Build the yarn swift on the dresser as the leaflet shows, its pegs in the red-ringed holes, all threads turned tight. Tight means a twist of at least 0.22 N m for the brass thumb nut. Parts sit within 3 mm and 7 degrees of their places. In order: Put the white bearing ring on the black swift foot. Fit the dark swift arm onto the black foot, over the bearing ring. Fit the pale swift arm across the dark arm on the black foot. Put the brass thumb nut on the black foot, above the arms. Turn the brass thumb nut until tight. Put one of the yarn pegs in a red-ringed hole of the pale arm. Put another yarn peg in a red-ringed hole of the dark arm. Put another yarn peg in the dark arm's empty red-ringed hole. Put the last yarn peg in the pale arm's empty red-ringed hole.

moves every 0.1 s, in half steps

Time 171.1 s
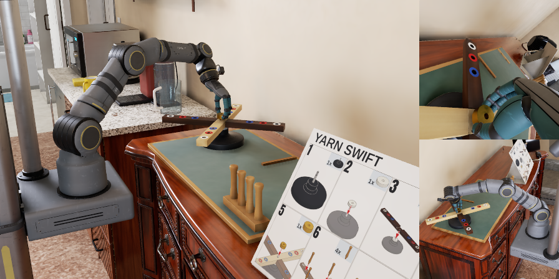C519 R509614632501600500548500412025t513520604i518557605m503558605e440561593

hold
hold
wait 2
Rt500511498i500493499m500496499
Rt500503500i500498500m500499500
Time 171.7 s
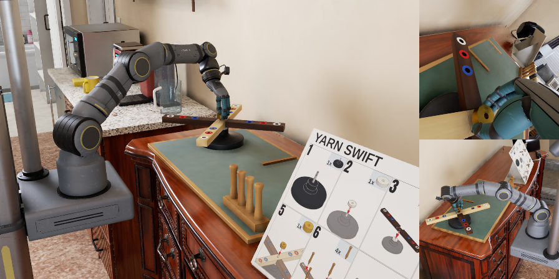C519 R509614632501600500539500408025t513520604i518557605m503558605e443566596

R497498498500490500500t500499500i500501500m500501500
R498498499500476500500t500499500i500501500m500501500
R498498499500442500500t500498500i500502500m500502500
R501498498500406500500t499498500i500502500m500503500e458416436
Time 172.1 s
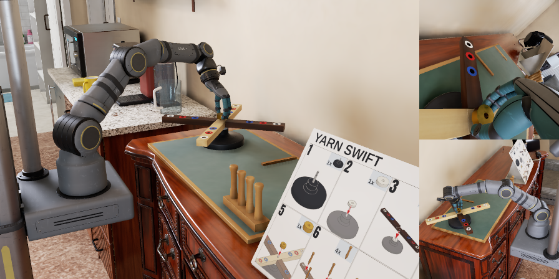C519 R509614632501600500555500417030t514517605i518560606m503560606e440562595

R498498499500380500500t499494500i499507500m500507500
R498498499500370500500t499494500i499506500
R497498500500368500500t499496500m500504500
R498500499500368500500t500499500
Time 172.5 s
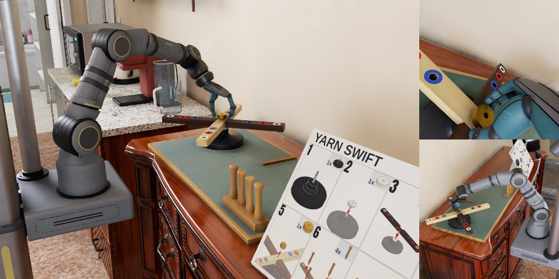C519 R508614632500600500597500477041t513512605i517566606m503566606e432548580

R498500499500372500500t500501500
R500500497502376501500
R501498498502382501500
R504498498502386501500
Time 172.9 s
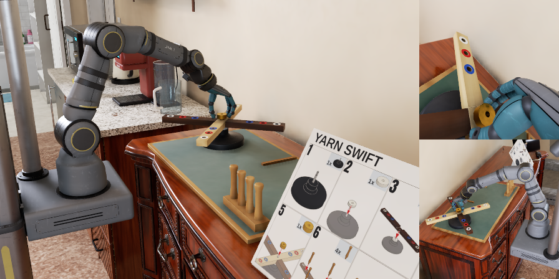C519 R508614632499600499588501547041t513513605i517566606m503566606e430543568

R504498498503386500500
R503498500503380500500
R503496500504372501500
R502496501503368502500
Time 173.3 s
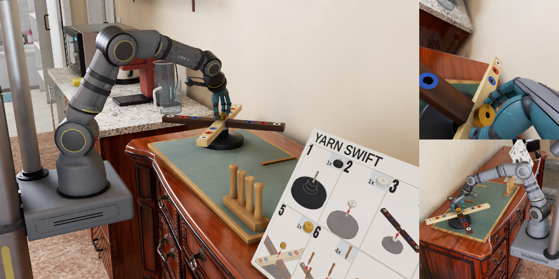C519 R508614631501600499537501593041t513513605i517566606m503566606e439546560

R503496500503366502500
R503496500503366502500
R502498497503368502500
R502500497500374503500
